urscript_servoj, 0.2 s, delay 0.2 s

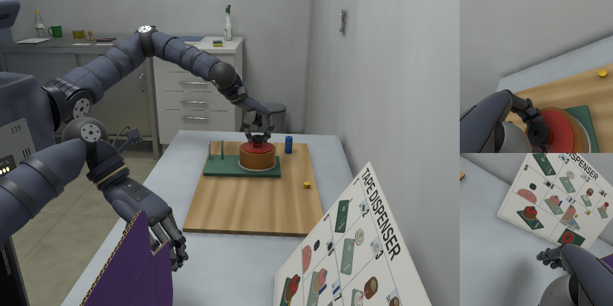R joints 78 27 -65 110 -131 102 -110, 539 -61 118, 0 0 -100, 100 0 0, 96, tips 15 -12 123, 21 106 124, 4 106 125, -13 107 122, -28 104 102. L joints -17 113 9 104 73 -64 76, 504 523 113, -1 -1 -100, -69 -72 1, 27, tips 16 -25 124, 24 -67 125, 6 -67 125, -10 -41 56, -22 -41 51. Torso joints 555. Base. Camera 917 -535 556, -40 83 -40, 90 43 -1
servoj([1.3618, 0.4682, -1.1404, 1.9282, -2.2859, 1.7742, -1.9272]) # right
rq_move(0) # right
set_thumb([0.015, -0.012, 0.123]) # right
set_index([0.021, 0.106, 0.124]) # right
set_middle([0.004, 0.106, 0.125]) # right
set_ring([-0.013, 0.107, 0.122]) # right
set_little([-0.028, 0.104, 0.102]) # right
servoj([-0.2973, 1.9664, 0.1627, 1.8151, 1.2713, -1.1108, 1.3310]) # left
rq_move(183) # left
set_thumb([0.016, -0.025, 0.124]) # left
set_index([0.024, -0.067, 0.125]) # left
set_middle([0.006, -0.067, 0.125]) # left
set_ring([-0.010, -0.041, 0.056]) # left
set_little([-0.022, -0.041, 0.051]) # left
set_torso([0.555])
set_base([0.000, 0.000, 0.0000])

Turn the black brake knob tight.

servoj([1.3635, 0.4675, -1.1400, 1.9259, -2.2852, 1.7748, -1.9288]) # right
servoj([-0.0269, 1.7365, 0.0358, 1.7017, 1.5646, -0.9370, 0.2945]) # left
rq_move(222) # left
set_thumb([0.016, -0.041, 0.120]) # left
set_index([0.023, -0.059, 0.124]) # left
set_middle([0.006, -0.062, 0.123]) # left
set_ring([-0.010, -0.043, 0.055]) # left
set_little([-0.021, -0.041, 0.051]) # left
set_torso([0.554])
set_base([0.000, 0.000, -0.0001])
